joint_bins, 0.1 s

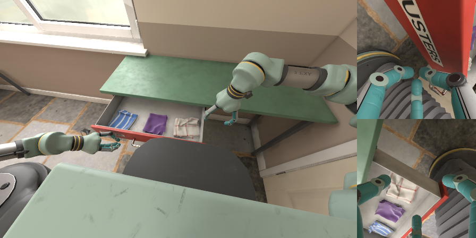R joints 92 36 -93 120 -120 95 55, 429 -101 809, 5 14 -99, -100 1 -5, 89, tips 0 -52 146, 46 26 146, -45 27 146. L joints 77 101 -126 125 -83 16 -15, 272 368 667, 42 -50 -76, 88 1 48, 11, tips 0 14 147, 12 -7 147, -12 -7 146. Torso joints 220. Base. Head 10 56. Camera 93 14 1244, 55 10 -83, 17 -98 0

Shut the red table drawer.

128 128 128 128 128 128 128 159 128 128 128 128 128 128 128 128 128 127 123 129 125 126 123 135 21 128 128 128 128 128 128 128 128 128 128 128 128 128 128 128
